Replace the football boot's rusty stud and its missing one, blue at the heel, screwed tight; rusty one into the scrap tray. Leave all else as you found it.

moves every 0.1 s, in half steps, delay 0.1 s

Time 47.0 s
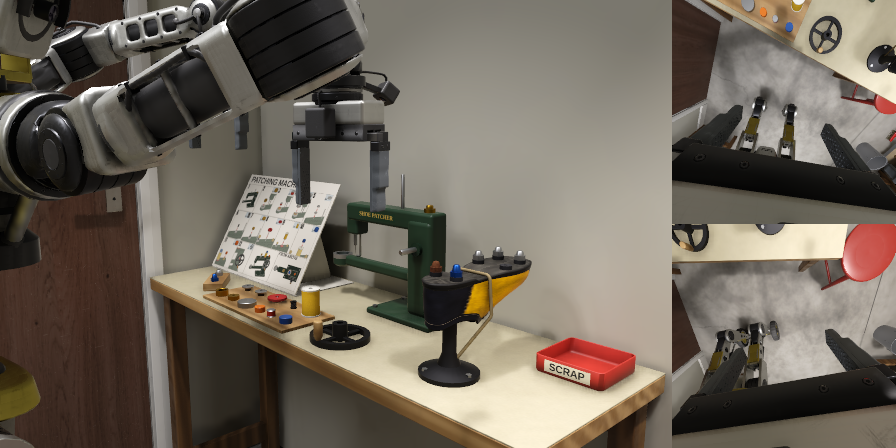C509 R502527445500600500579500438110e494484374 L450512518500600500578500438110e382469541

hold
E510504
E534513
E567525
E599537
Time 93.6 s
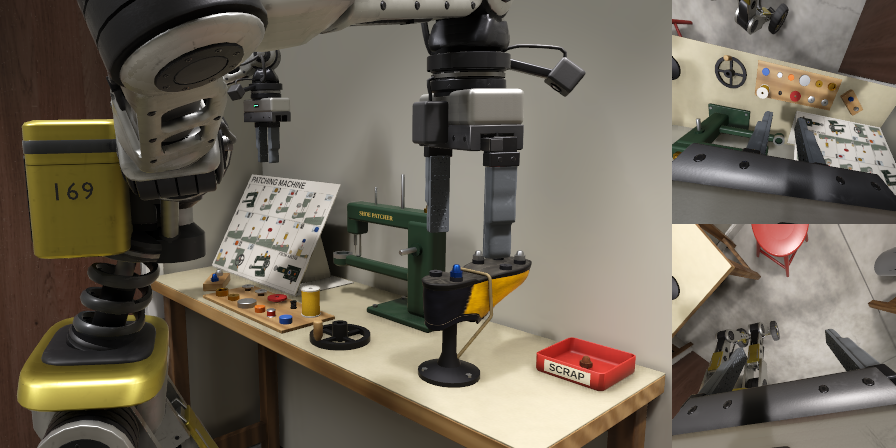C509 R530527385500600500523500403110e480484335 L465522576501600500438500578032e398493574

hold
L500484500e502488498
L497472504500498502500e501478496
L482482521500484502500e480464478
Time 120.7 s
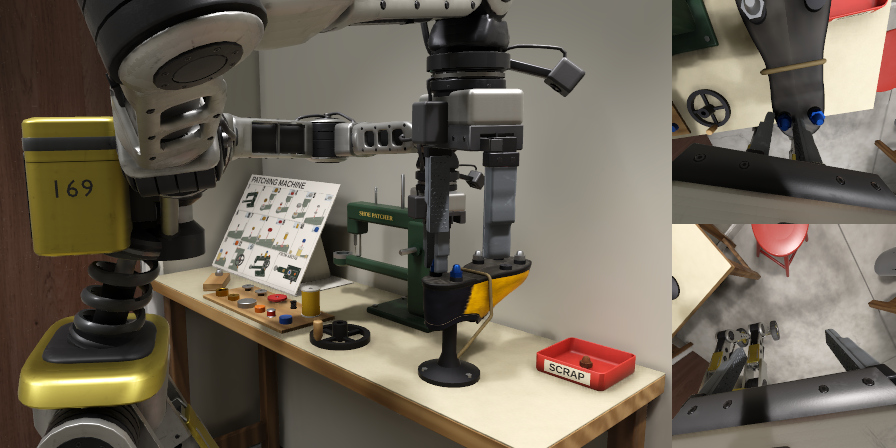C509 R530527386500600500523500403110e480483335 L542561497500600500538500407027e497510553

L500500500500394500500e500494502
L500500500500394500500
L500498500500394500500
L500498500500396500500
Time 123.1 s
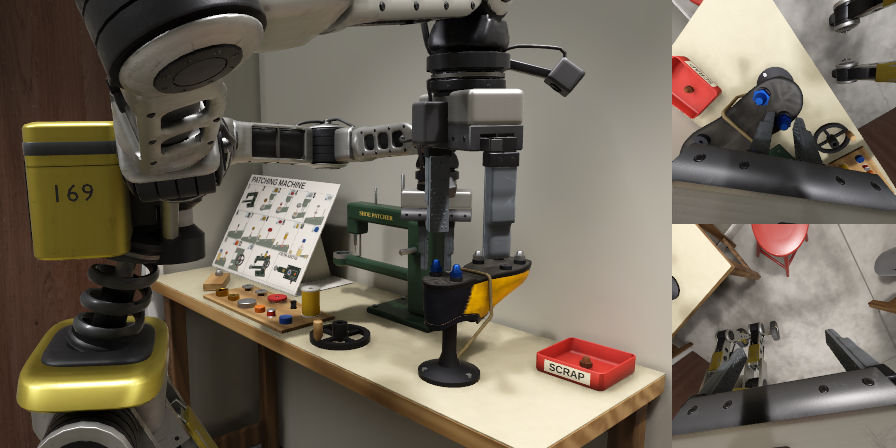C509 R530527386500600500523500403110e480484335 L542561497500600500403500522018e497513553

hold
hold
hold
L500500500500544500500
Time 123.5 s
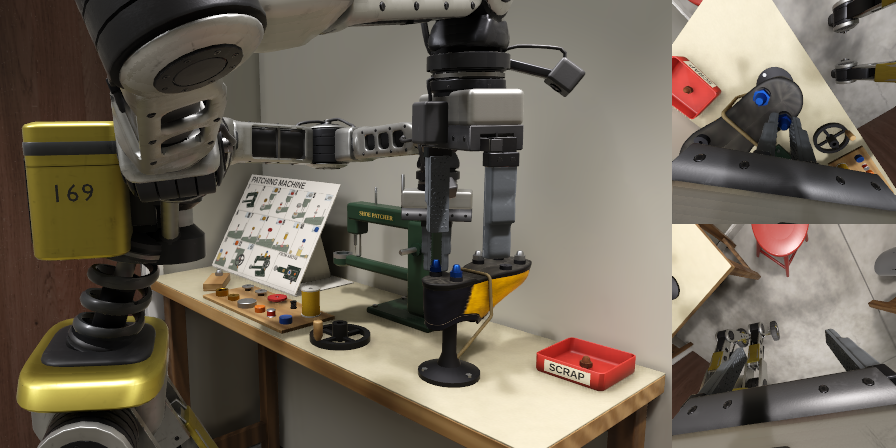C509 R530527386500600500523500403110e480484335 L542561497500600500403500523017e497513553

L500500500500590498500
L500500500500604498500
L500500500500604500500
L500500500500606500500
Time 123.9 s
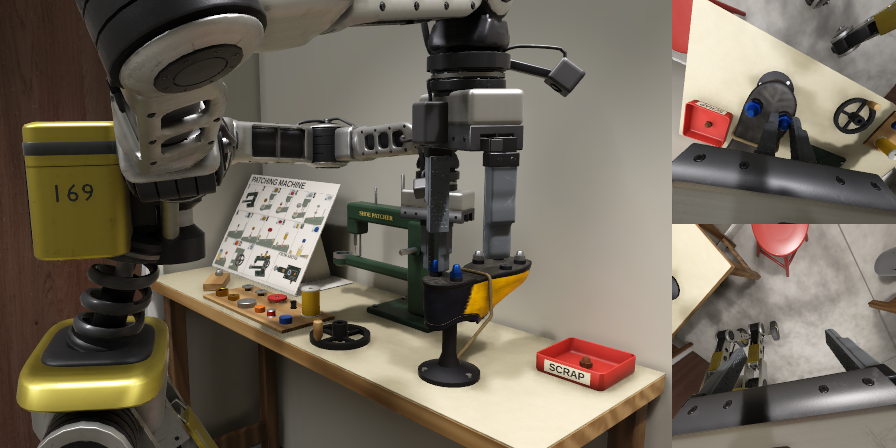C509 R530527386500600500523500403110e480484335 L542561497500600500435500576017e497512553

L500500500500606500500
L500500500500604500500
L498500500500604500500
L498500500500606500500
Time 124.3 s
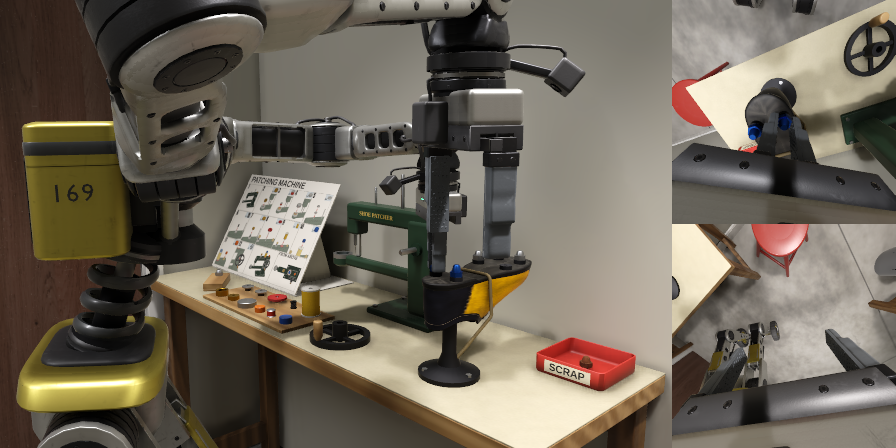C509 R530527386500600500523500403110e480484335 L542561497500600500510500600017e497512553

L500500500500606500500
L500500500500606500500
L500500502500606500500
L500500502500604500500
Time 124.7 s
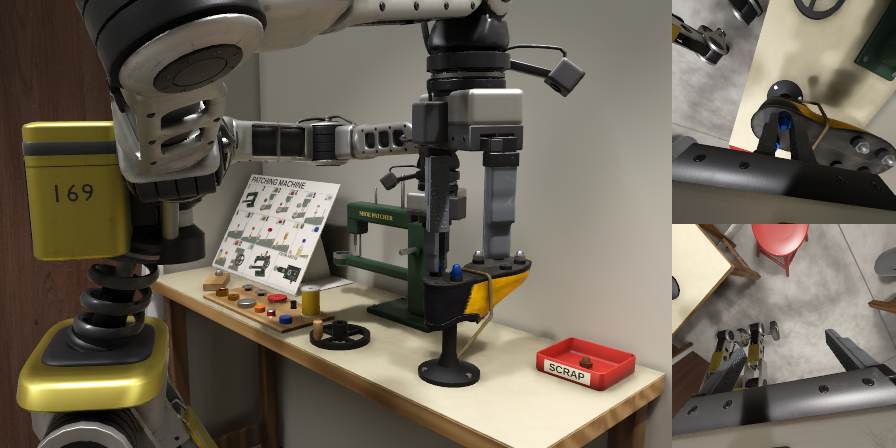C509 R530527386500600500523500403110e480484335 L542561497500600500572500569017e497511553

L500500502500604500500
L500500502500606500500e500492500
L500500502500606500500
L500500502500604500500
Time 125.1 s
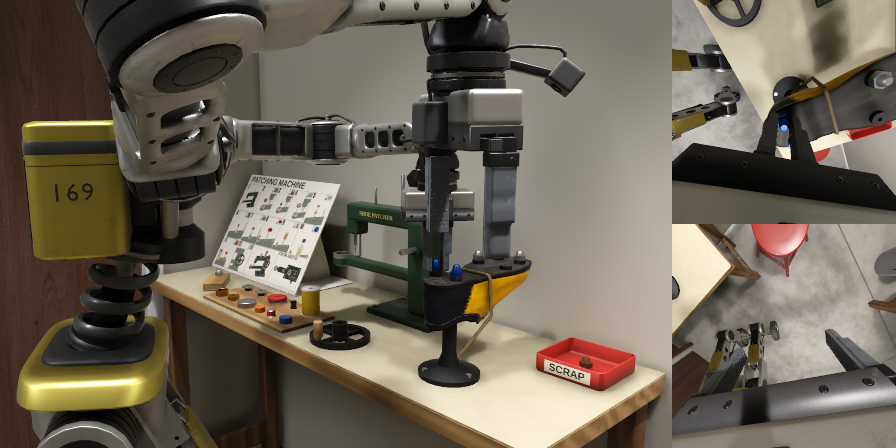C509 R530527385500600500523500403110e480484335 L542562497500600500600500496017e497510553

L500500502500604500500
L500500502500606500500
L500500502500606500500
L500500500500604500500
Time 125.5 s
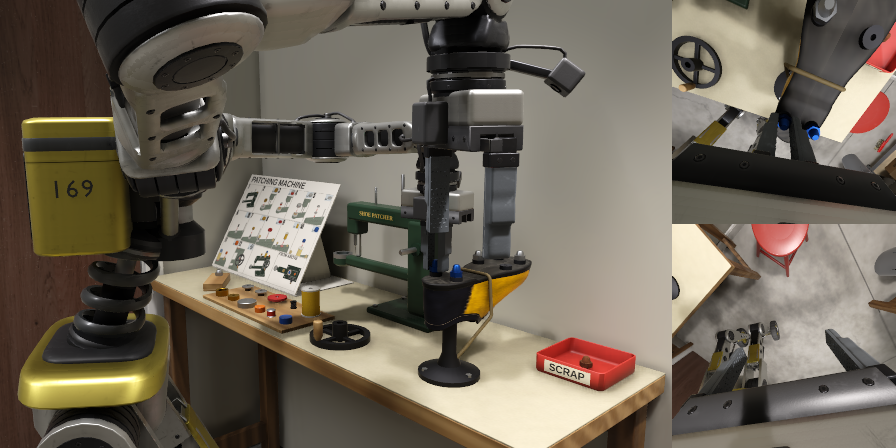C509 R530527386500600500523500403110e480484335 L542562497500600500558500419017e497510553

L500500500500604500500
L500500500500606500500
L500500500500606500500
L500500500500606500500
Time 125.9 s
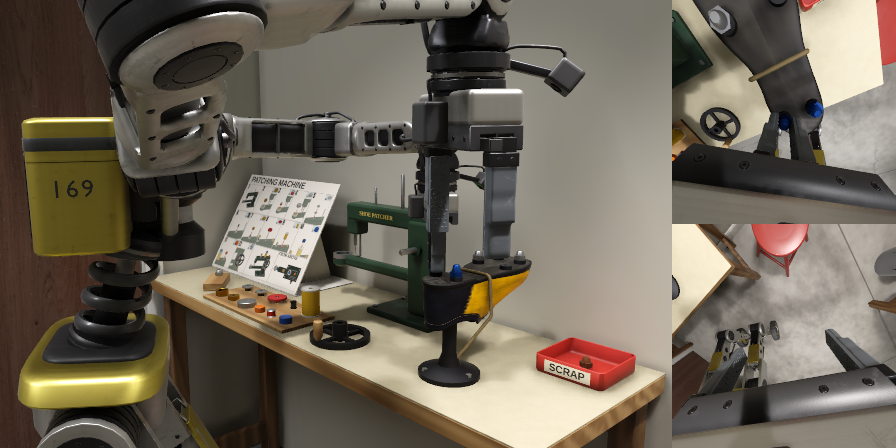C509 R530527386500600500523500403110e480483335 L542562497500600500482500402017e497509553

L500500500500598498510
L500500500500560498500
L500500500500520500500
hold
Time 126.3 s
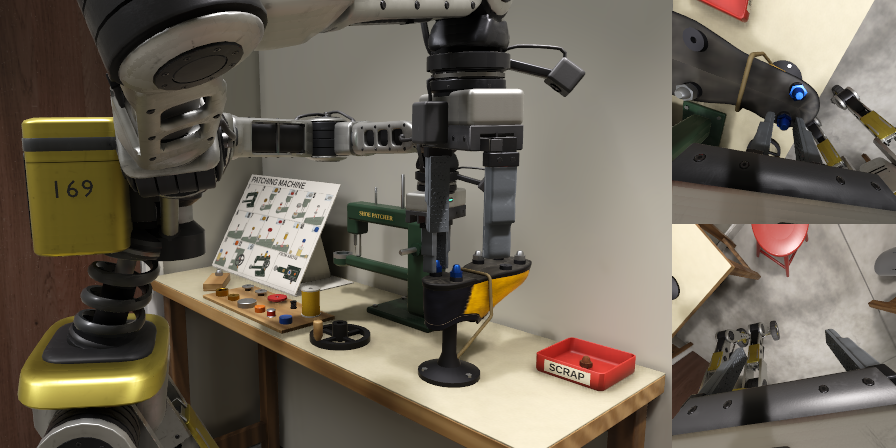C509 R530527386500600500523500403110e480483335 L542562497500600500432500427027e497509553

L500500500500494500500
L500500500500458500500
L500500500500420500500
L500500500500404500500
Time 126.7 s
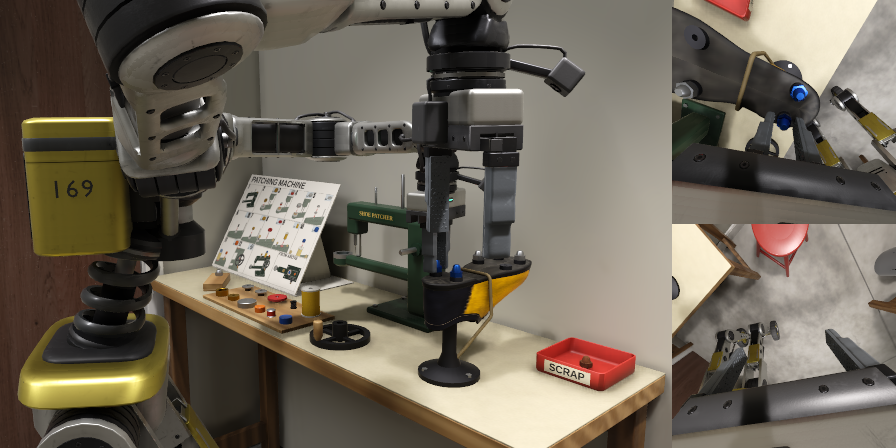C509 R530527386500600500523500403110e480483335 L542562497500600500449500414027e497509553

L500500500500400500500
L500500500500400500500
L500500500500400500500
L500500500500400500500e500494502
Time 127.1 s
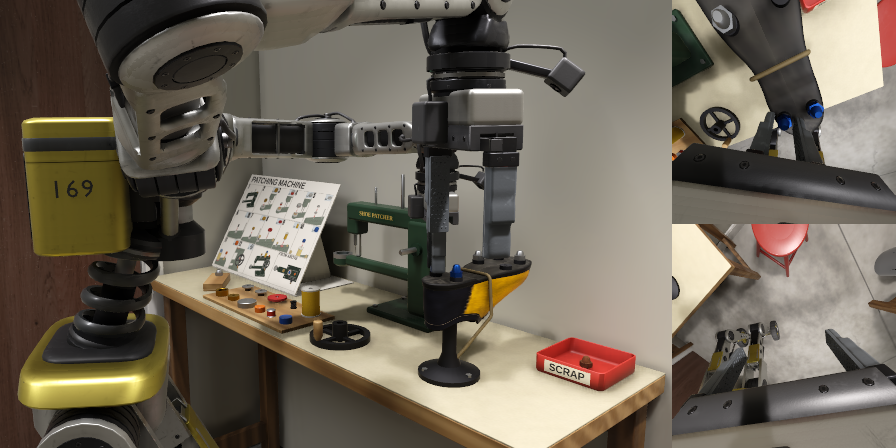C509 R530527386500600500523500403110e480483335 L542562497500600500523500403027e497510553

L500500500500402500500
L500500500500402500500
L500498500498400500500
L500500500498400500500
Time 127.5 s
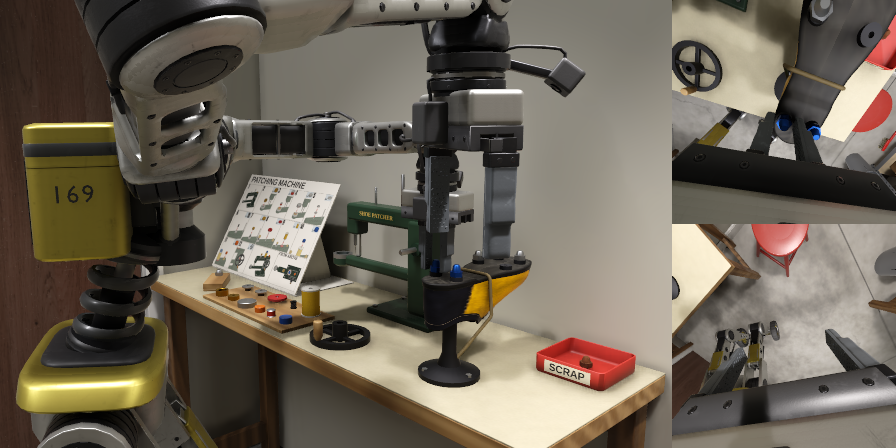C509 R530527386500600500523500403110e480484335 L542562497500600500584500445027e497510553

L500500500500400500500
L500502500500400500500
L500500500500402500500
L500500500500402500500
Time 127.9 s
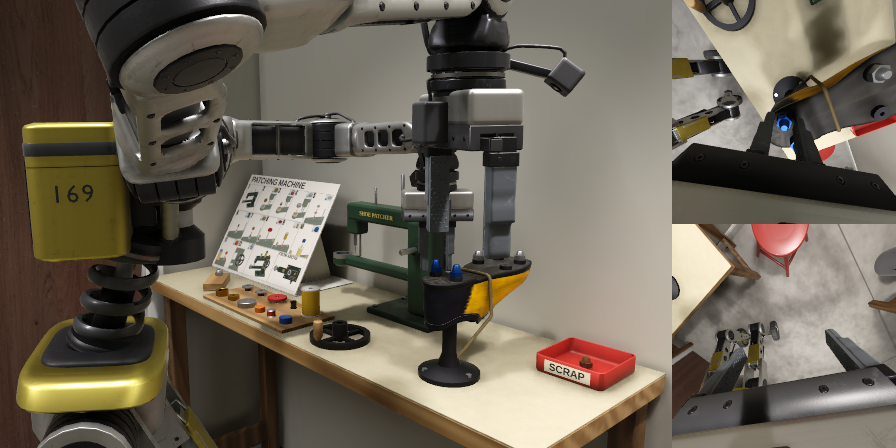C509 R530527386500600500523500403110e480484335 L542562497500600500598500518027e497510553

L500500500500400500500
L500500500500400500500
L500500500500400500500
L500500500500400500500
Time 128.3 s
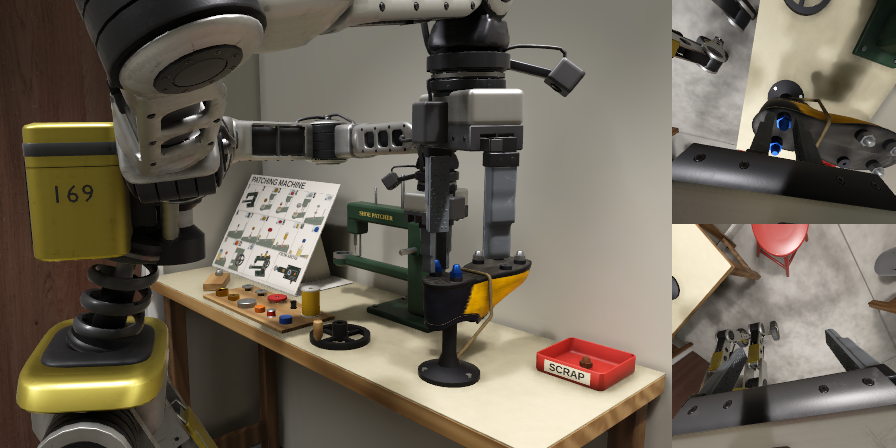C509 R530527386500600500523500403110e480484335 L542562497500600500559500581027e497511553

L500500500500402500500
L500500500500402500500
L500500500500408500500
L500500500500442500500
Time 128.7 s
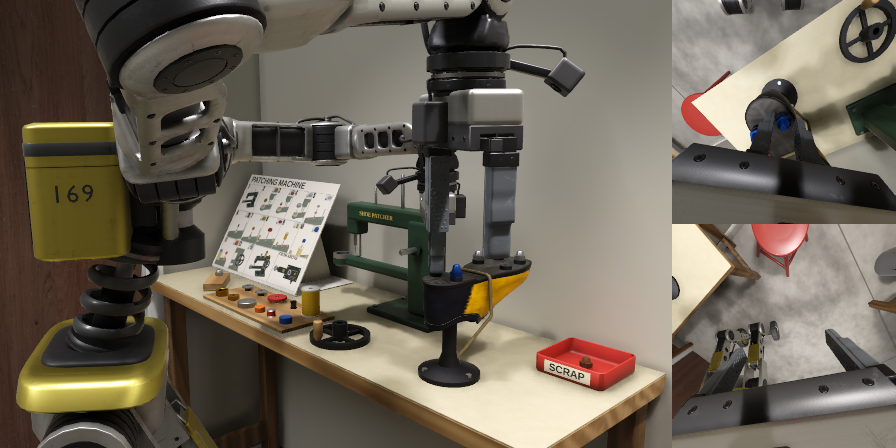C509 R530527386500600500523500403110e480484335 L542562497500600500488500599027e497512553

hold
hold
L500500500500500500473
hold
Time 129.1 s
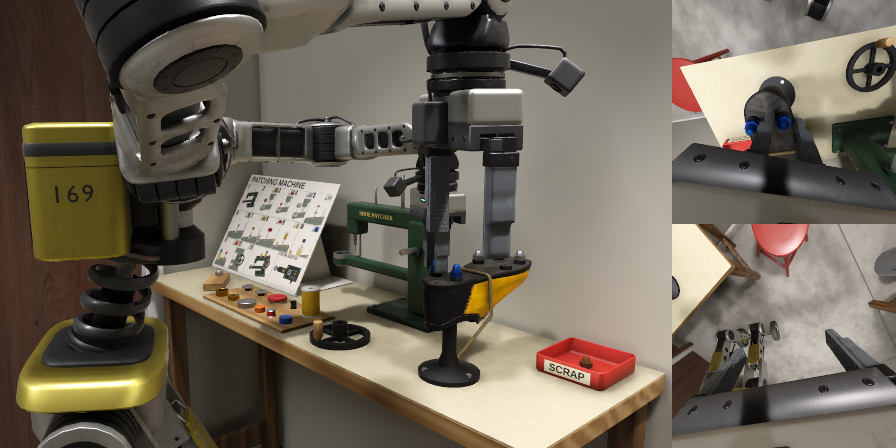C509 R530527386500600500523500403110e480484335 L542562497500600500471500596027e497512553

hold
hold
hold
hold
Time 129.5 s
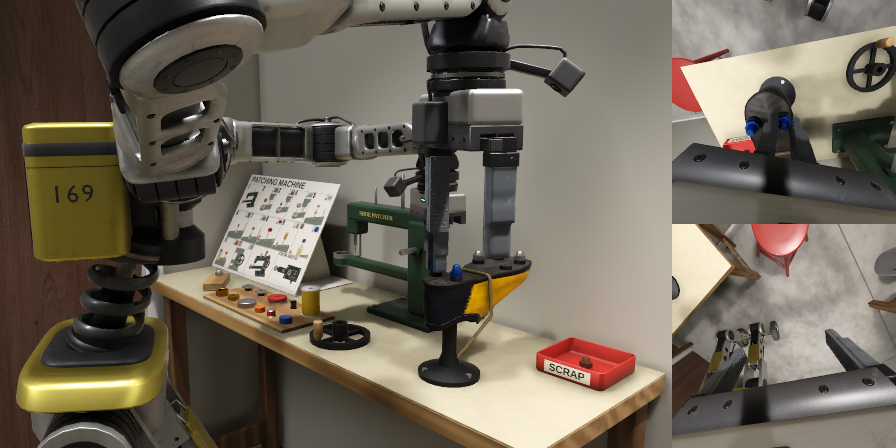C509 R530527386500600500523500403110e480484335 L542562497500600500471500596017e497512553

L500500500500542500500
L500500500500586500500
L500500500500600500500
L500500500500600500500
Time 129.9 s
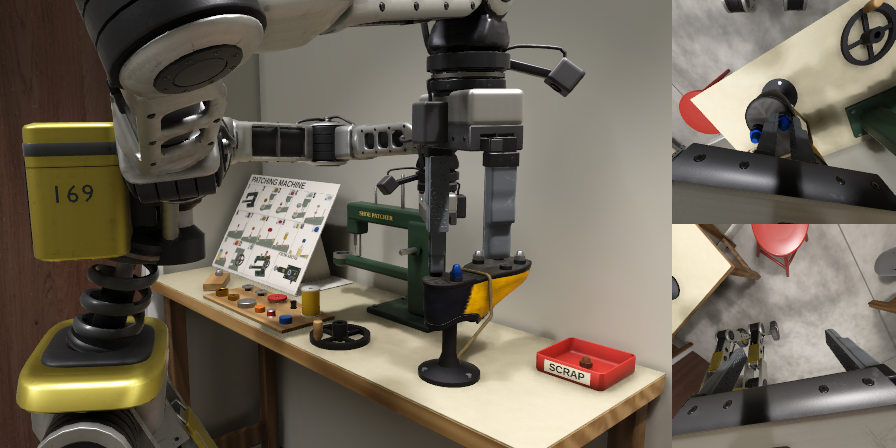C509 R530527386500600500523500403110e480484335 L542562497500600500522500598017e497512553

L500500500500598500500
L500500500500598500500
L500500500500600500500
L500500500500600500500
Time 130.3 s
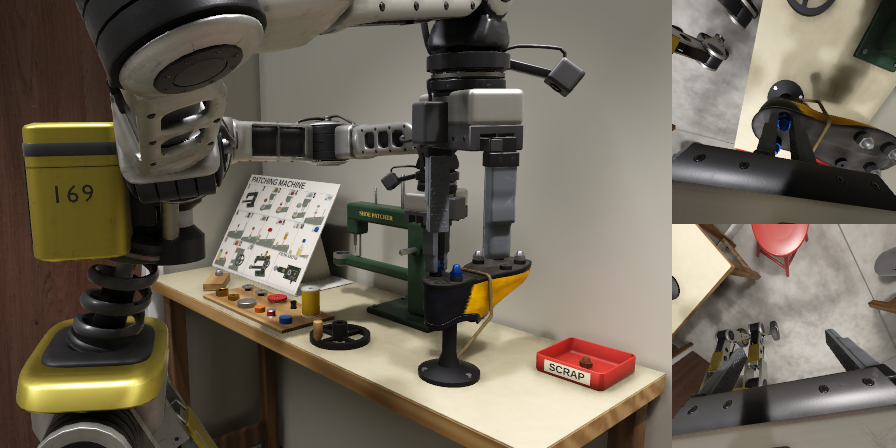C509 R530527386500600500523500403110e480484335 L542562497500600500577500564017e497511553

L500500500500600500500
L500500500500600500500
L500500500500600500500
L500500500500600500500
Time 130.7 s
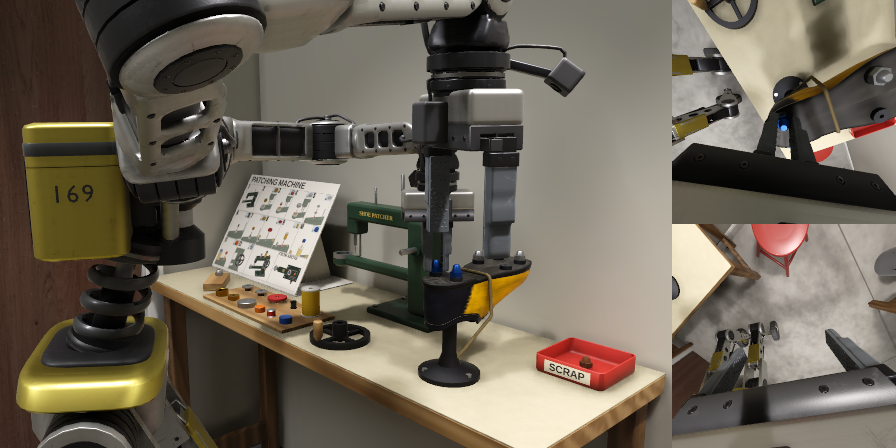C509 R530527386500600500523500403110e480484335 L542562497500600500599500483017e497511553

L500500500500600500500
L500500500500600500500e500490500
L500500500500600500500
L500500500500600500500
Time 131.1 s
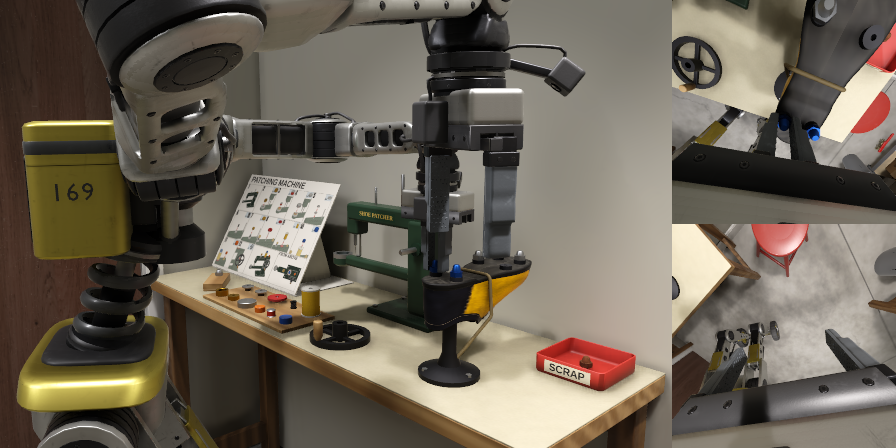C509 R530527386500600500523500403110e480484335 L542562497500600500559500419017e497509553

L500500500500600500500
L500500500500598500500
L500500500500580500500
L500500500500560500500
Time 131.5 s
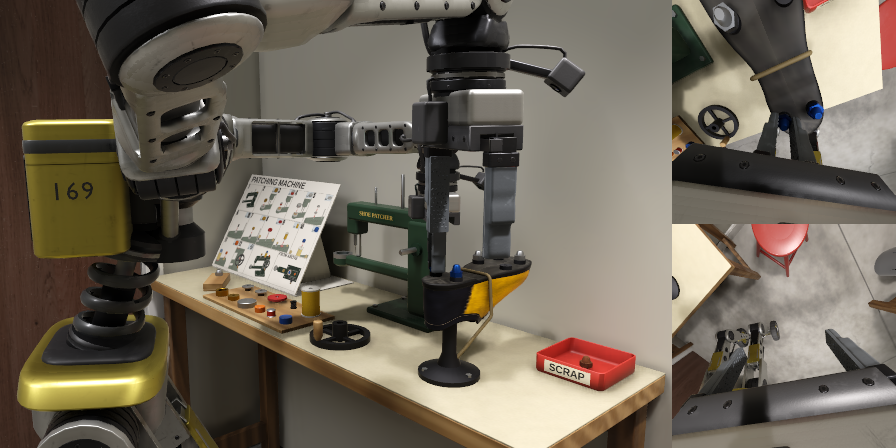C509 R530527386500600500523500403110e480484335 L542562497500600500494500400017e497509553

L500500500500552500500
L500500500500546500500
L500500500500528500500
L500500500500512500500
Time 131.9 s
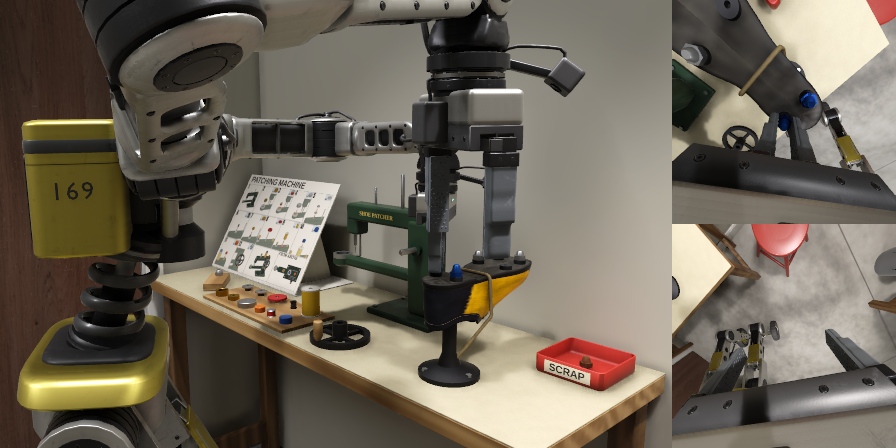C509 R530527386500600500523500403110e480484335 L542562497500600500464500407017e497509553

hold
hold
L500500500500516500500
L500500500500526500500
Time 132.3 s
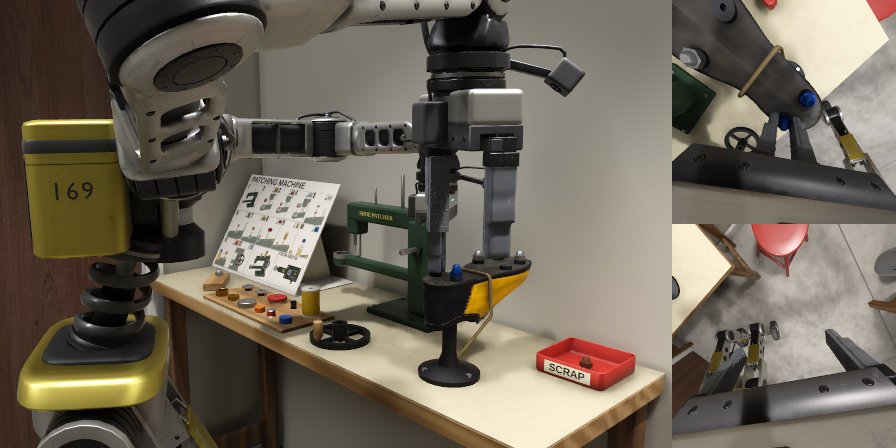C509 R530527386500600500523500403110e480484335 L542562497500600500463500407018e497509553

L500500500500520500500
hold
hold
L500500502500504500514
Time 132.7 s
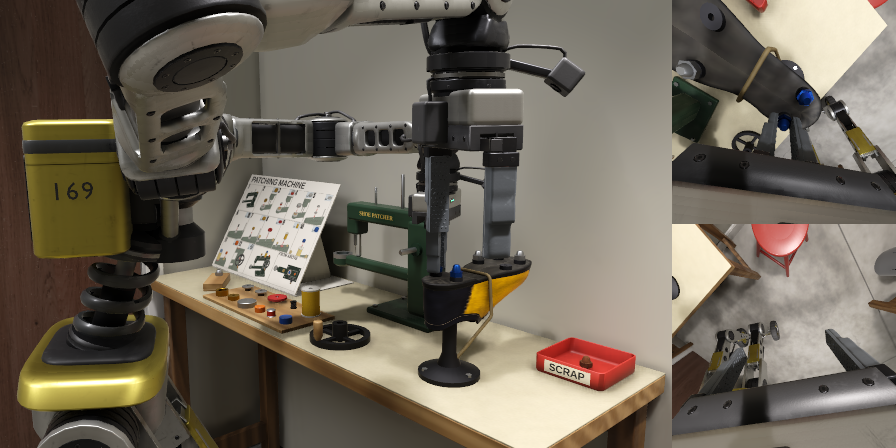C509 R530527386500600500523500403110e480484335 L542562497500600500454500411018e497509553

hold
L500500500
hold
hold
hold
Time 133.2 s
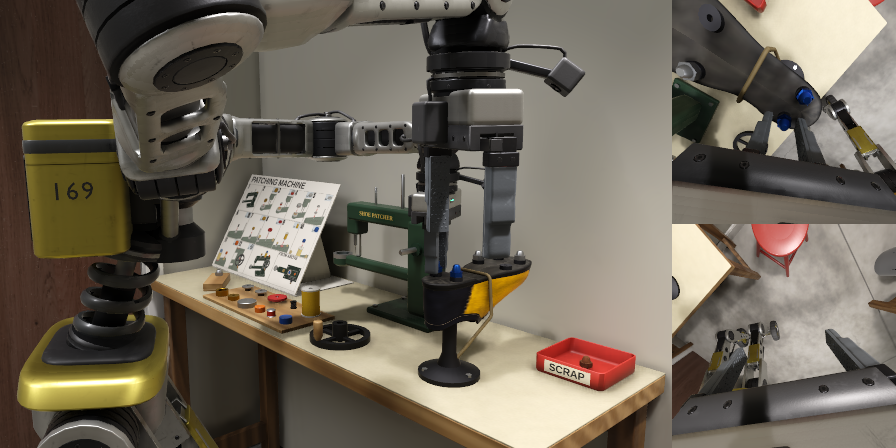C509 R530527386500600500523500403110e480484335 L542562497500600500452500412032e497509553

L500484500
L497466504500496500500
L484452519500480500500
L468448541500458500500
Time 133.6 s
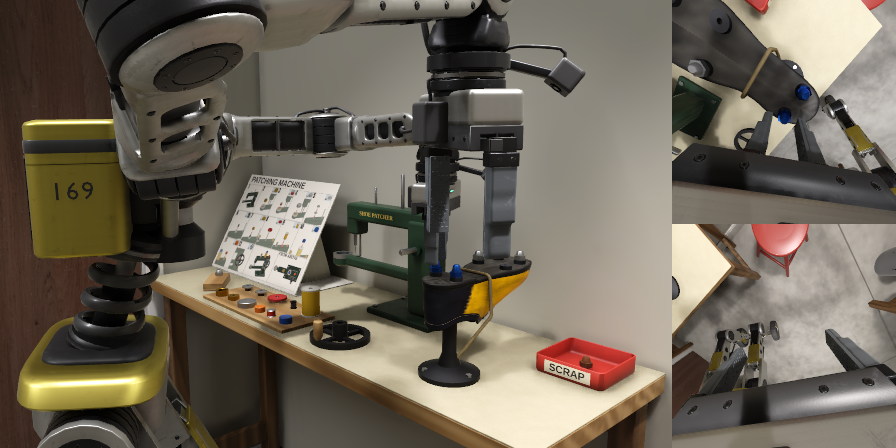C509 R530527385500600500523500403110e480484335 L540555498500600500458500409032e496506555

L448462563500432500500
L432486581500414500500
L423502585500406500500
L418510580500402502500
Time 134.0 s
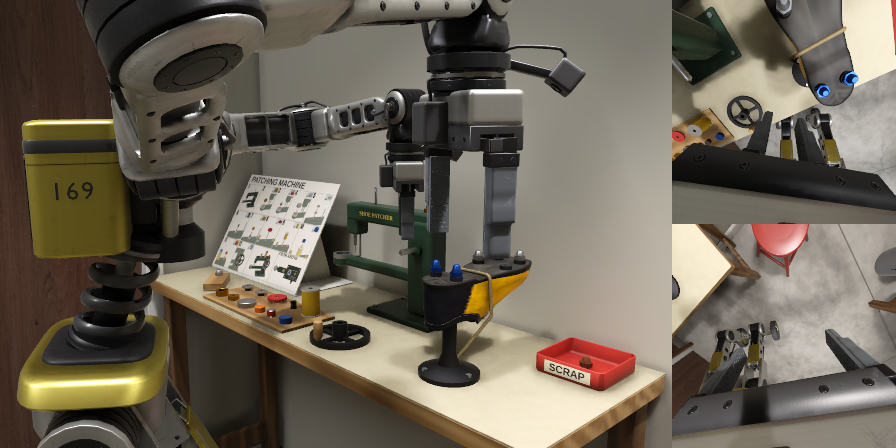C509 R530527386500600500523500403110e480484335 L527551515501600500518500402032e481505570

L413514575500402502500e401502561
L409518573500404502500e390502557
L410520571500404500500e384506546
L412522569500404500500e375506536
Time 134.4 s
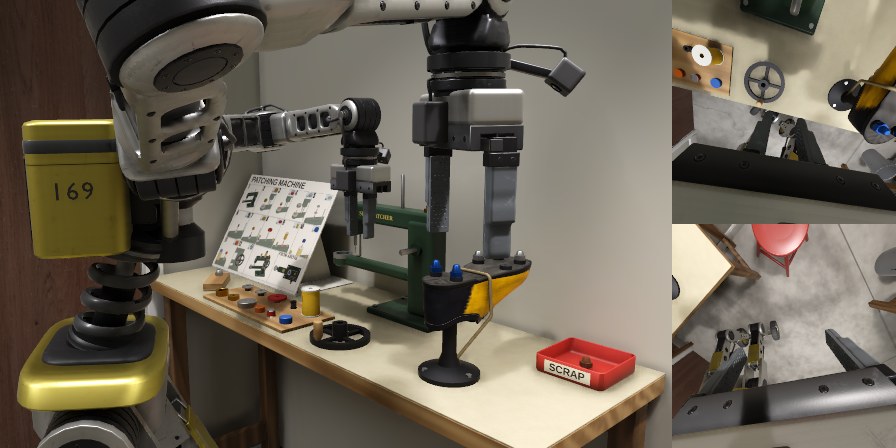C509 R530527386500600500523500403110e480484335 L507554531501600500580499440032e457506583

L410522569500404502500e370504523
L410520571500404502500
L410520571500404502500
L412520571500404502500
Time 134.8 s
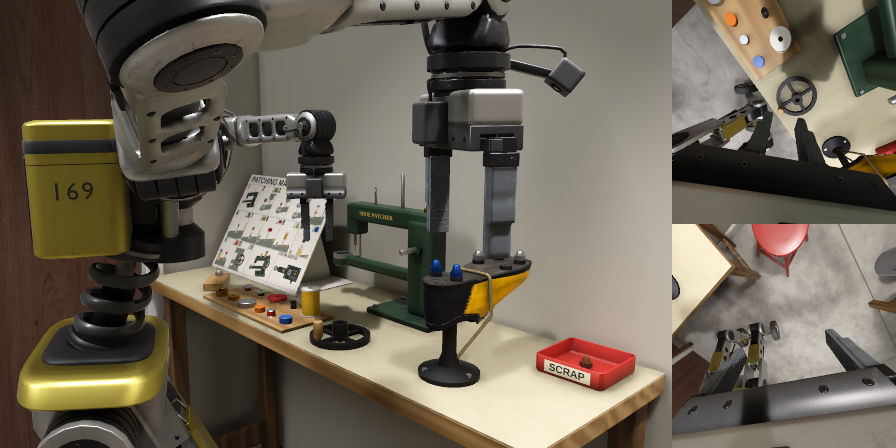C509 R530527386500600500523500403110e480484335 L487559547500600499600500509032e426506585

L412520571502404502500
L412520571502404500500
L415520574500404500500e379494441
L418520578500404502500e400498439
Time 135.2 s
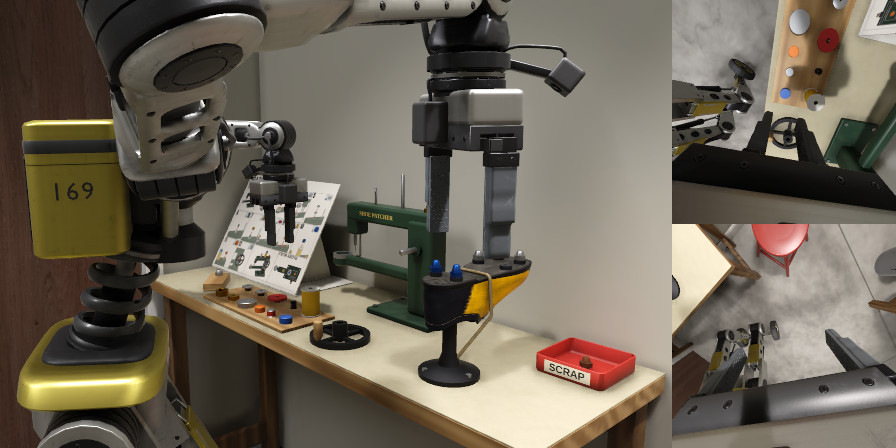C509 R530527386500600500523500403110e480484335 L467563563500600499567500574032e396505575

L427520586500404502500e425496445
L434520593502402500500e444496453
L441520597502404500500e463498467
L447520600500406502500e484502485
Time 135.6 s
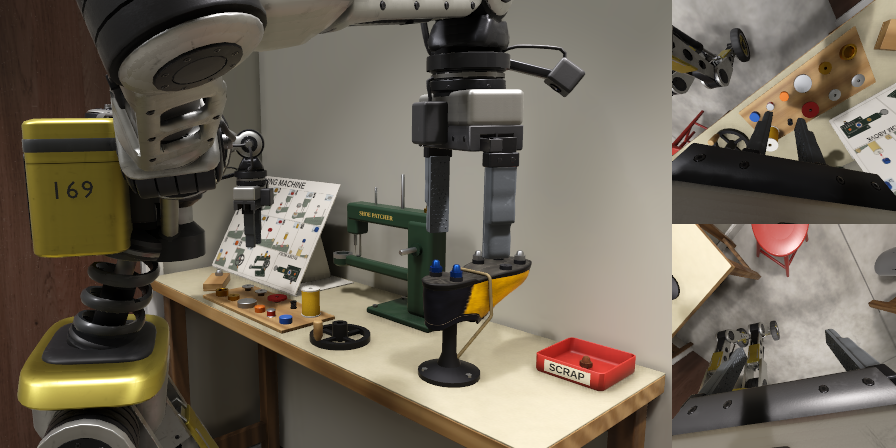C509 R530527386500600500523500403110e480484335 L452568583500600500498500600032e383504564

L450520603500404500500e497502495
L452520603502404500500e502504502
L452520603502406500500e510506510
L454520603502406500500e517506517
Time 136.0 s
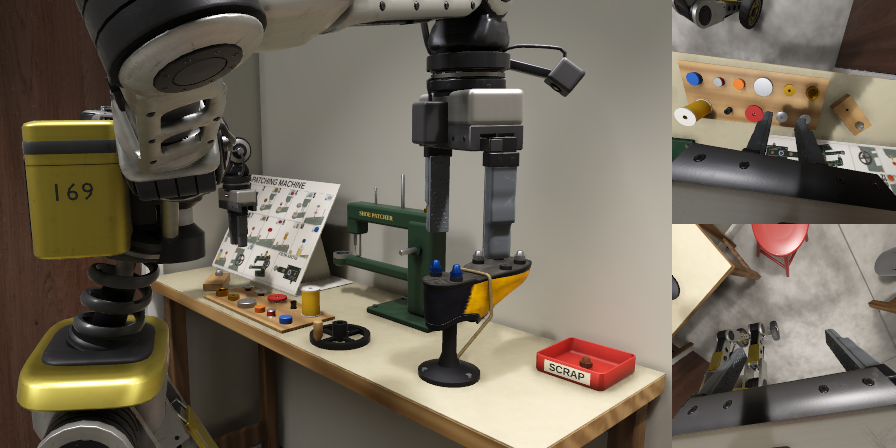C509 R530527386500600500523500403110e480484335 L443572603500600499438501578032e382505564

L454520603502406502500e526510525
L454518603500406500500e533508531
L454520603500406500500e540508534
L457520602502406500500e552512538
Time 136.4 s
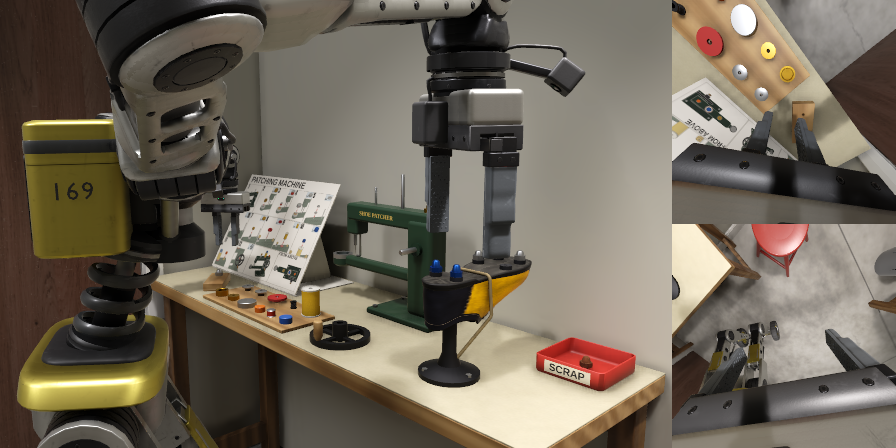C509 R530527386500600500523500403110e480484335 L431576626500600499401501516032e388506569

Re500500500 L460526596502408502500e562514540
L466534583500416500500
L480546553502450500500
L493552525
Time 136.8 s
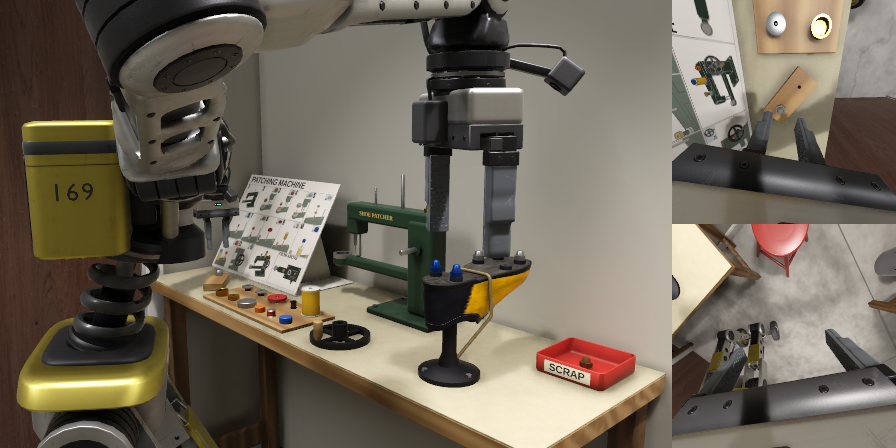C509 R530527386500600500523500403110e480484335 L422585646500600499413500451032e404510579

L502542511502500500500
L503528505
hold
hold
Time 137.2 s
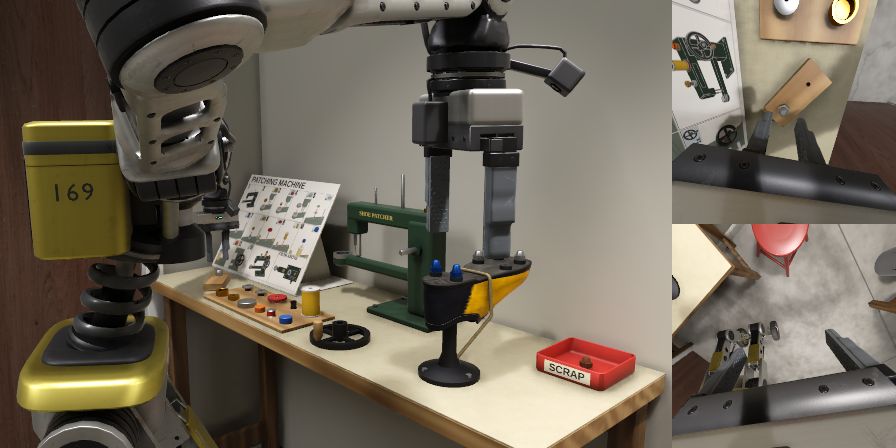C509 R530527386500600500523500403110e480484335 L422591647500600500413500451032e408511581

L502500500
hold
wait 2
L500506500
L500514500
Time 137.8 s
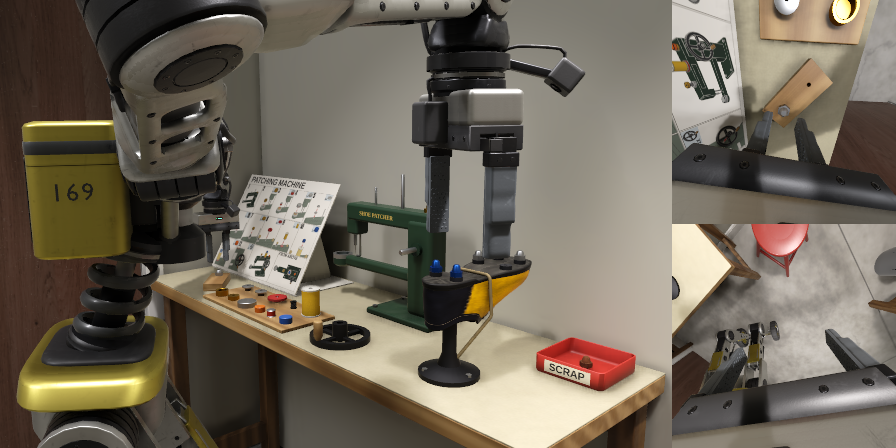C509 R530527386500600500523500403110e480484335 L422592647500600500413500451032e409511581

L502522500500498500500
L502528500
L500530500e532496512
L500526500e537494511
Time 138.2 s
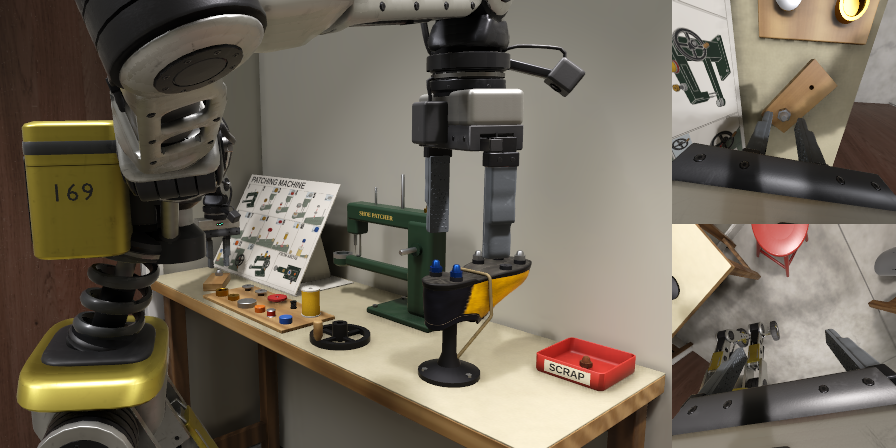C509 R530527386500600500523500403110e480484335 L422597647500600500413500450032e414511583

L500518502e531498508
L500514502
L498510500
hold
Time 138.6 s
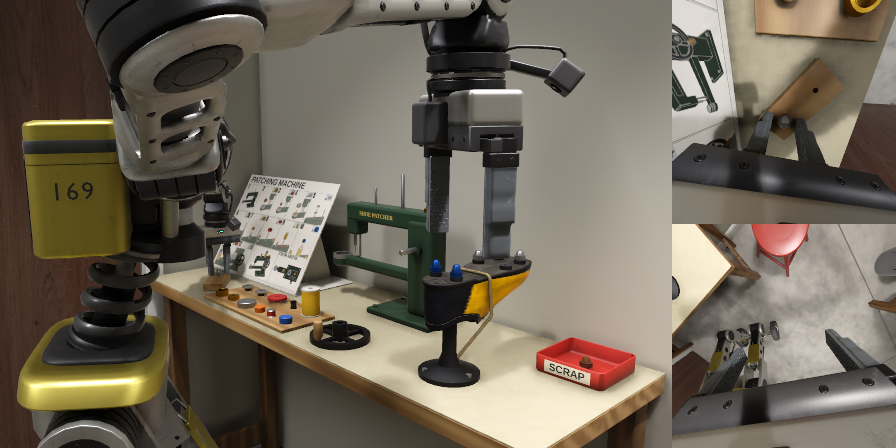C509 R530527386500600500523500403110e480484335 L422601647500600500413500450032e419511584

hold
L500500500500500500468
hold
hold
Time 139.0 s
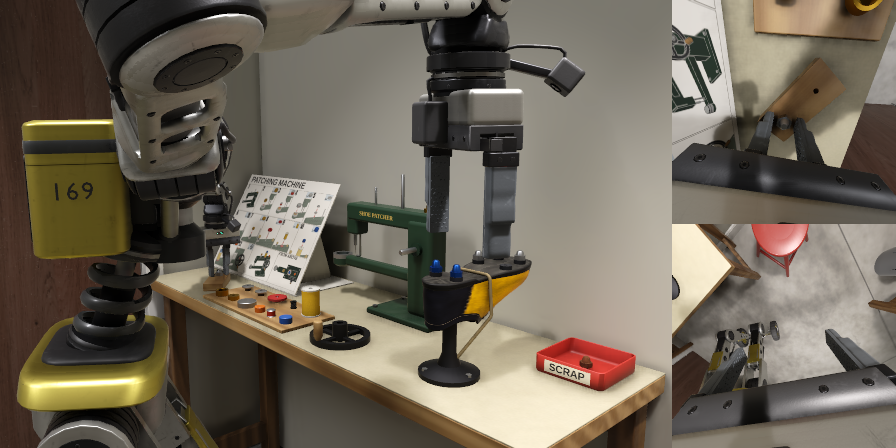C509 R530527386500600500523500403110e480484335 L422601647500600500413500450017e419511584

hold
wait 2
L500484498
L500466498
L503446496
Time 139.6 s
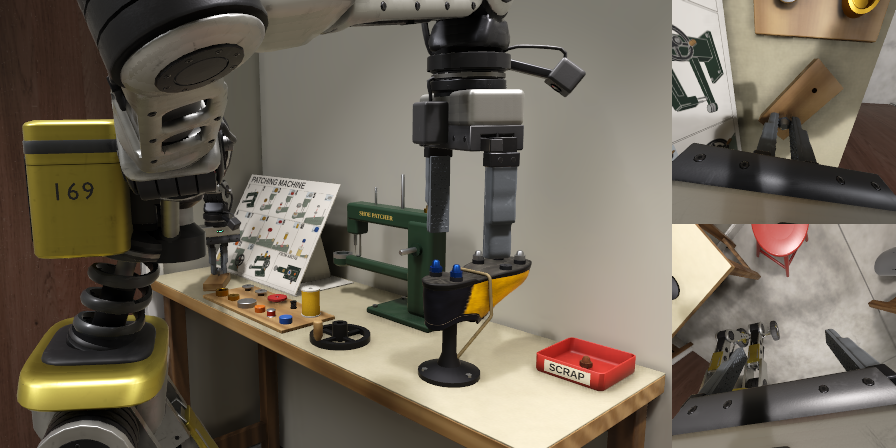C509 R530527386500600500523500403110e480484335 L422599647500600500413500450017e417511584

L505428493
L512420480
L528422456498498500500
L545430435
